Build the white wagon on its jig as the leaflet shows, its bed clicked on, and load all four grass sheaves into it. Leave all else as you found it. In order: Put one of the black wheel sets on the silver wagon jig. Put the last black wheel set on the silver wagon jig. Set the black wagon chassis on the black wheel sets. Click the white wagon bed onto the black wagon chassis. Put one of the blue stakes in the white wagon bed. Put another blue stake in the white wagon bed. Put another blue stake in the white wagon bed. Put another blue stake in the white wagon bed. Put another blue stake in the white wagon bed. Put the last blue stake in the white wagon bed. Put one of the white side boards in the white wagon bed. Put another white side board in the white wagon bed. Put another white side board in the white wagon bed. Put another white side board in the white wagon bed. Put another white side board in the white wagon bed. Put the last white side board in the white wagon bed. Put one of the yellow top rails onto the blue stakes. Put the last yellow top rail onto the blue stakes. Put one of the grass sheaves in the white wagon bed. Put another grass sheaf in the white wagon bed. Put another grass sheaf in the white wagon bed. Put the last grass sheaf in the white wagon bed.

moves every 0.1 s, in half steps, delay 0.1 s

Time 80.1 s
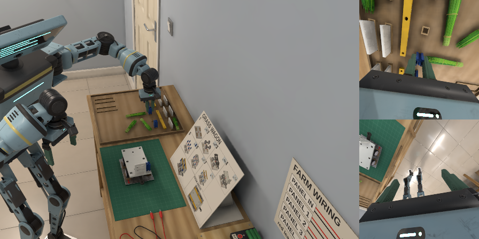C537 R405731495500600500456500410110e347709458 L472804672500600500404500471017e409723708

L499476499
L499462493
L498448477
L497438459e509484495
L495438436e522480485
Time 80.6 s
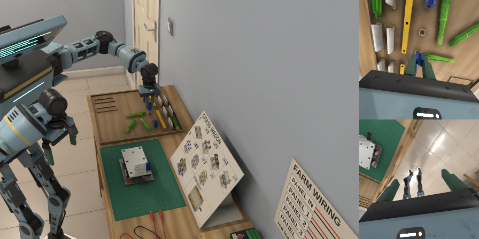C537 R405731495500600500456500410110e347709458 L471794668500600500404500471017e408722709

L494442418
L493450411
L493450405
L491458404
L491462404500498500500
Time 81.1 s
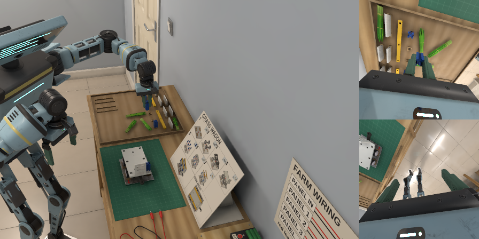C537 R405731495500600500456500410110e348710458 L469779645500600500404500471017e416717702

L491464404
L491464401
L491468401e544476433
L491470401e542474428
L493472399e537478426
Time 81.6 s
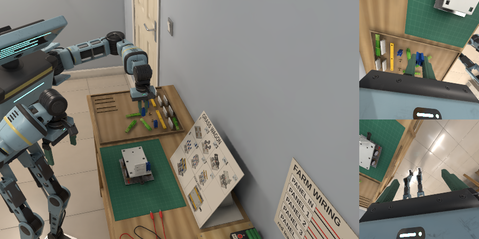C537 R405731495500600500456500410110e347710458 L467769617500600500405501470017e429712686

L492474398e535478420
L492476398
L492478398
L490482396
L490484396500498500500
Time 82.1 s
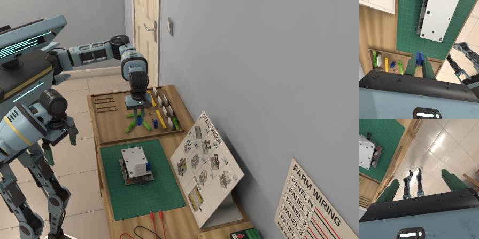C537 R405731495500600500456500410110e347709458 L464762589500600500405500470017e438706663

L490486396e511488404
L492492398e504488402
L493498397e499496400
L492506395e493504399
L490524402e490516402
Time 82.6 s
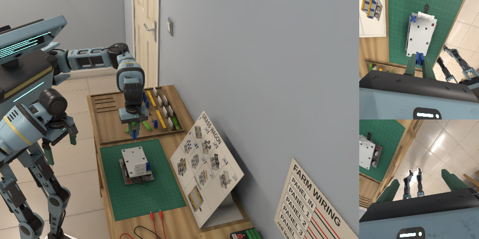C537 R405731495500600500456500410110e347709458 L462760560500600501405500469017e440704636

L493538411e485524412
L496554432e486532433
L497568456e490538454
L499570479e496538476
L502564493e500534492
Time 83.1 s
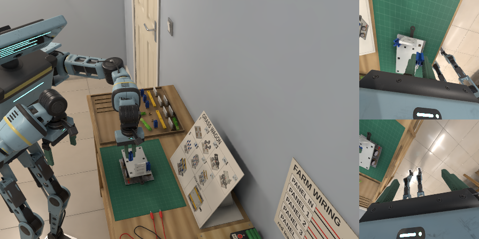C537 R405731495500600500456500410110e347709458 L459774541500600501405500469017e436711614

L500560500e501530499
L500550500
L500532500
L500518500
hold
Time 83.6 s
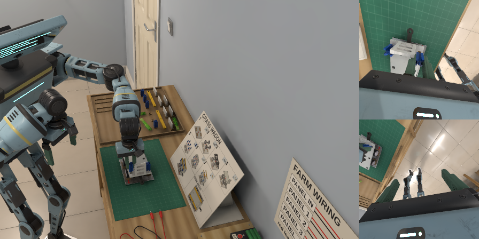C537 R405731495500600500456500410110e347709458 L460787540500600500405501469017e436719612

hold
hold
L500500500
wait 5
L500502500
L500504500
L500508500
L500512500
L500514500
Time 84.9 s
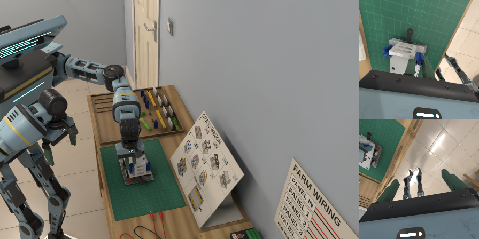C537 R405731495500600500456500410110e347710458 L460788540500600500405501469017e436720612

L500512500
L500508500
L500504500
L500502500
hold
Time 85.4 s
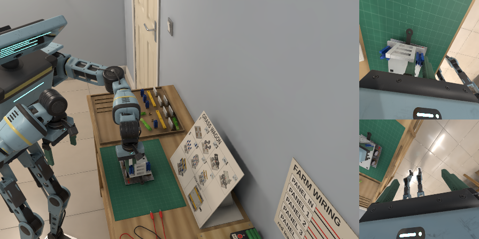C537 R405731495500600500456500410110e347710458 L460791541500600500405501469017e436721612

hold
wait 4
L500500500500500500511
hold
hold
hold
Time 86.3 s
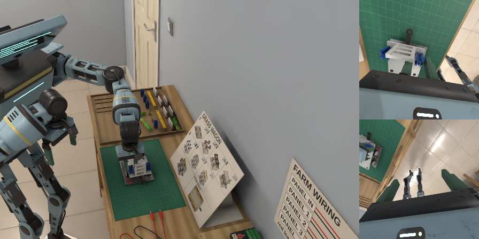C537 R405731495500600500456500410110e347710458 L460791541501600500405501469028e436721612

L500498500
L500494500
L500482500
L500466500
L499454501
L500446503
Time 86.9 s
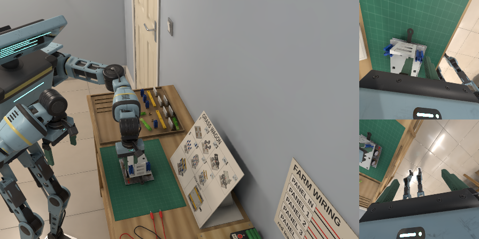C537 R405731495500600500456500410110e347710458 L460785541501600500405501469028e436719613

L501440513e504462518
L501436530e508456534
L501440554
L501452576
L500468593500500500504
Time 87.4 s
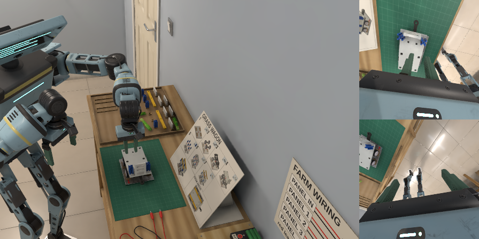C537 R405731495500600500456500410110e347710458 L460770547501600500405501469028e438710621

L501480600e508482602
L503490605e503490602
L501496606e496496606
L501502606e490502603
L500502605e485504597
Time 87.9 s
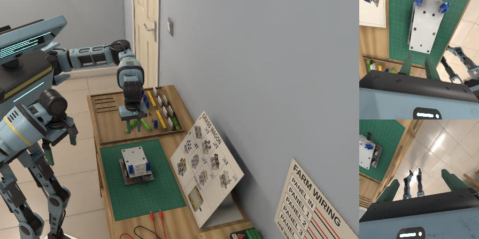C537 R405731495500600500456500410110e347710458 L460765578501600500405501469032e440706649

L500506605501502501500e479508594
L501508603e473512591
L501510603e468514588
L501514603e461514589
L503514605e457518585
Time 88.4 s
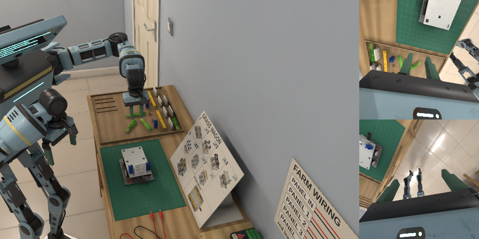C537 R405731495500600500456500410110e347709458 L461767607501600500405501470032e434708676

L501514603e454516577
L501516603
L501518603
L501520603
L501520603
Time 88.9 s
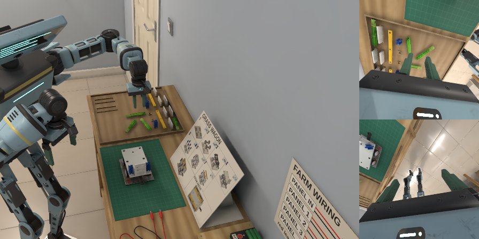C537 R405731495500600500456500410110e347710458 L461772636501600500405501470032e420714698

L503520602
L501522600
L501522600500500500500
L501524600
L501526600
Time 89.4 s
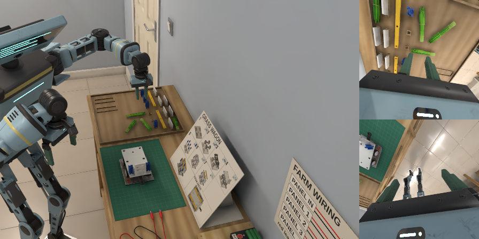C537 R405731495500600500456500410110e347710458 L462778664500600500405500470032e404719712

L501528600
L501532600
L502534598e461512514
L502538589e473510512
Re500502500 L501542576e481510507
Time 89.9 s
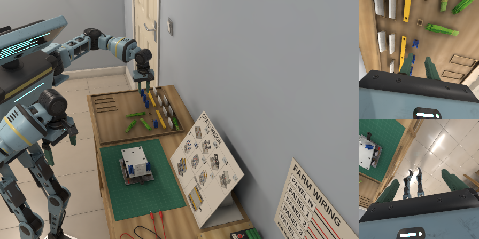C537 R405731495500600500456500410110e347710458 L462787692500600500405500470032e392722719

L501534554
L499524528
L498514510
L500504503
hold
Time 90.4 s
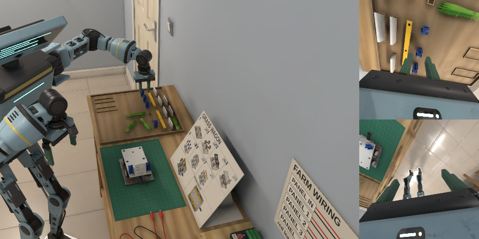C537 R405731495500600500456500410110e348710458 L462793702500600500405500470032e389724720

hold
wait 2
L501504499
L500512500
L500526500
L500538500
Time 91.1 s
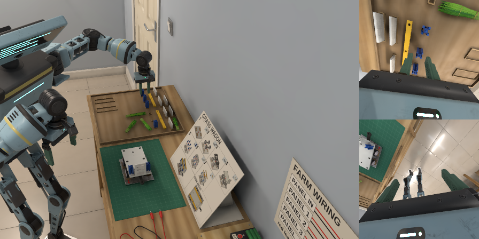C537 R405731495500600500456500410110e348710458 L462795702500600500405500470032e389724720

L500538500
L500532500
L500522500
L500510500
hold
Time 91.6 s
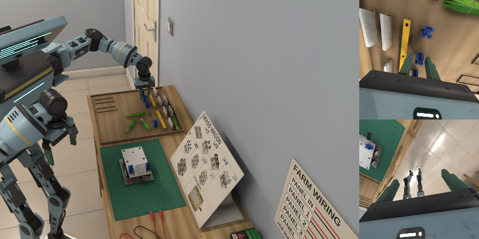C537 R405731495500600500456500410110e348710458 L462804702500600500405500470032e392723719

hold
L500500500500500500468
hold
hold
hold
hold
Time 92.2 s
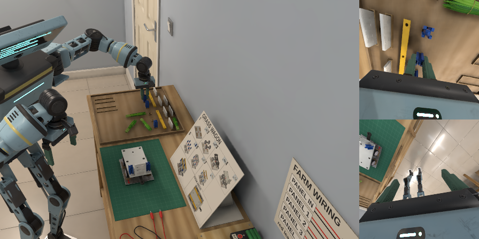C537 R405731495500600500456500410110e348710458 L462804702500600500405500470017e392723719

L500496500
L499484499
L499470499
L502458487
L504450466
L504450441
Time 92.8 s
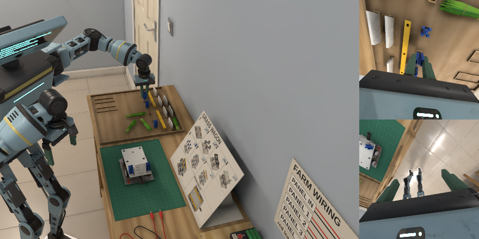C537 R405731495500600500456500410110e348710458 L462798701501600500405500470017e390723719

L505456421
L507466408
L507474403
L507480400
L507484400
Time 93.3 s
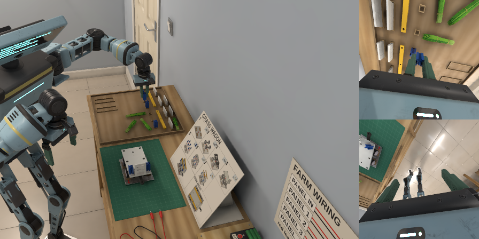C537 R405731495500600500456500410110e348710458 L464787679501600500405501470017e397722716

L507486400e558486465
L507486400e558480459
L508486398500498500500e561480454
L508492398
L508492398
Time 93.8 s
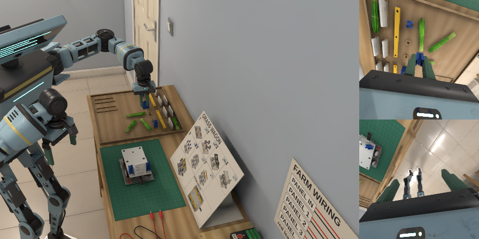C537 R405731495500600500456500410110e348710458 L466783651500600501405500469017e413717705

L508488398
L506494398
L507496397
L508496398
L508498398e543488418
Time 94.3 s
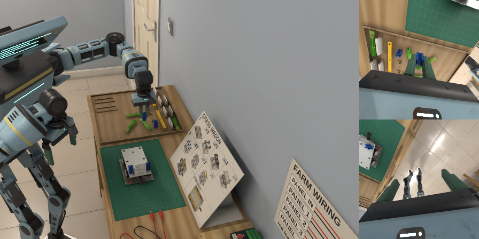C537 R405731495500600500456500410110e348710458 L468781622500600501405500469017e429714687

L508498398e538488415
L507500400e534494413
L507504400e529500412
L508502398e524502409
L507504397e518504406
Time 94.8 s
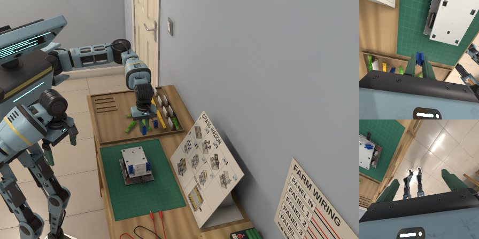C537 R405731495500600500456500410110e348710458 L470781594500600501405500469017e439713663

L507512400e511510404
L507516408e505514410
L506522420e501516422
L503528445e499518443
L502518473
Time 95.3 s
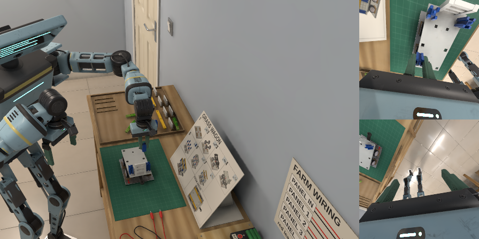C537 R405731495500600500456500410110e348710458 L471784568500600501405500469017e441716637

L503506492499498499500
hold
L500500500
hold
hold
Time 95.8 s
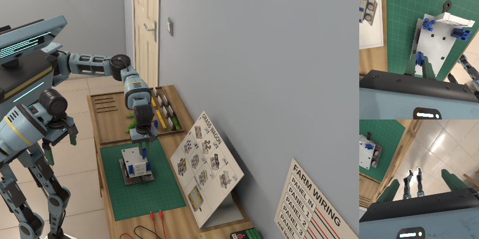C537 R405731495500600500456500410110e347710458 L472787564500600500405501468017e441717633

L500500500
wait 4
L500502500
L499506501
L499508501
L500510500
L500512500
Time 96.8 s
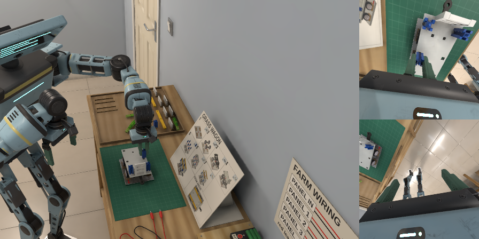C537 R405731495500600500456500410110e347710458 L472788564500600500405500469017e441718633

L500514500
L500510500
hold
L500500500
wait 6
L500500500500500500511
